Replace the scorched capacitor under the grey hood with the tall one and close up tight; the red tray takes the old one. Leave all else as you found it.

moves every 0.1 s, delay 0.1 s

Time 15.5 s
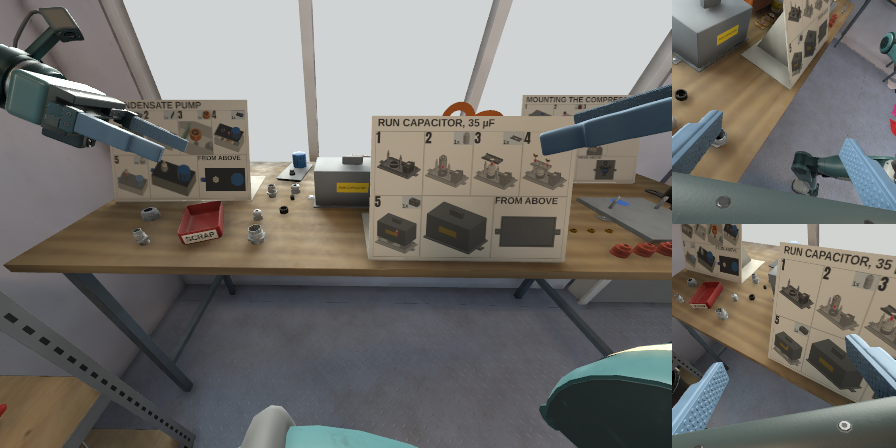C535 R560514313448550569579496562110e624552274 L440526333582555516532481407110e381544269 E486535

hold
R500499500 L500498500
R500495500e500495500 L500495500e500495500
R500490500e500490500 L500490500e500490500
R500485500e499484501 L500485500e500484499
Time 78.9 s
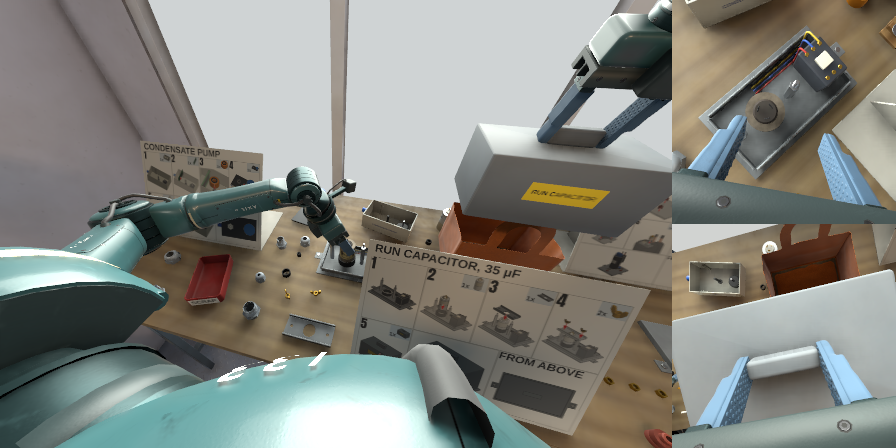C544 R582533327508595530597500475059e613504249 L505613350539591515538499408068e413568318 E521544

L504503508501497500500
hold
L499500500500500500500
hold
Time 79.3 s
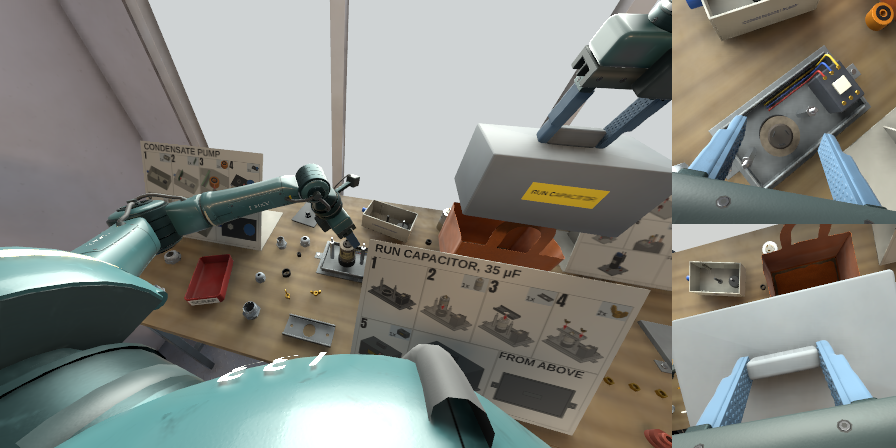C544 R582533327507595530597500475059e613504249 L508614355538591519544500410068e416569320 E521544

L500500500
hold
hold
L500504500500500500496
L500509500
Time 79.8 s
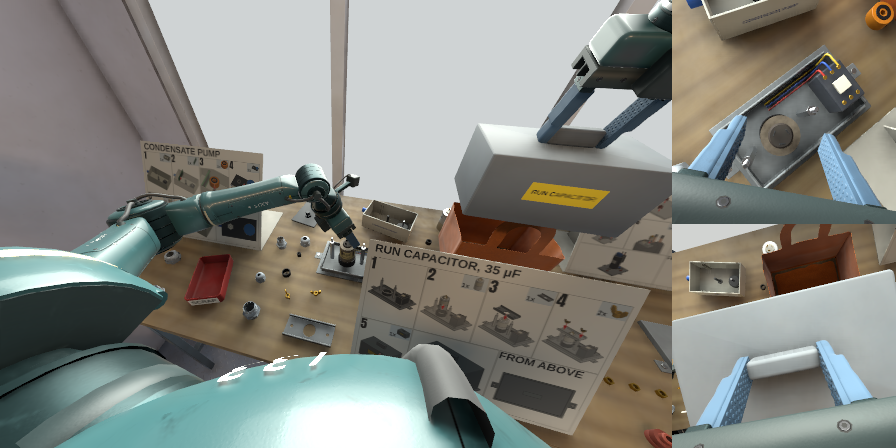C544 R582533327507595530597500475059e613504249 L508614355538591518543500410068e416569320 E521544

L500517500
L500522500
L500524500
L500524500
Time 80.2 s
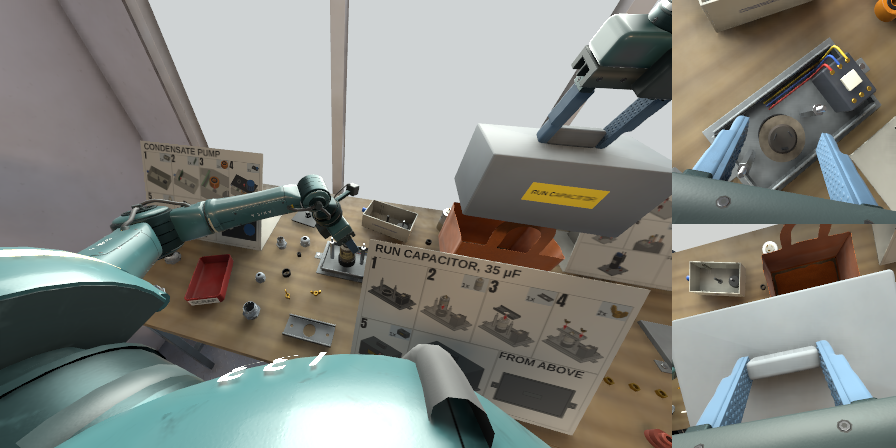C544 R582533327507595530597500475059e613504249 L508621355538591518543500410064e417571319 E521544

L500519500
L500512500
L500506499
hold
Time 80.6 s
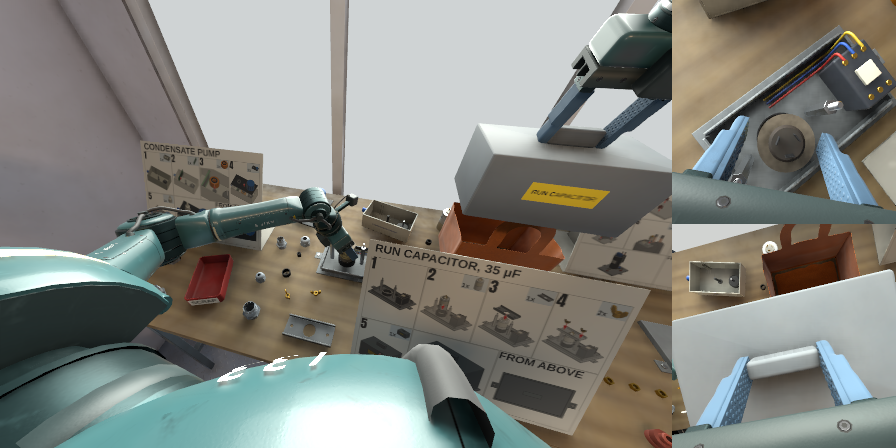C544 R582533327507595530597500475059e613504249 L508628355538591518543500410064e417574318 E521544

hold
L500499500500500500460
L500499500500500500460
L500500500500500500460
L500500500500500500460
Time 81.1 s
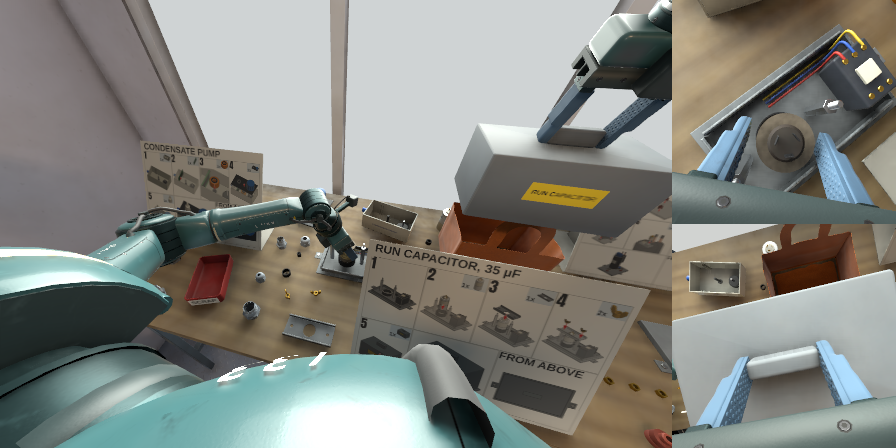C544 R582533327507595530597500475059e613504249 L508628355538591518543500410056e417575317 E521544

L500500500500500500460
L500500500500500500490
L500499500500500500490
L500495500500500500490
L500489500
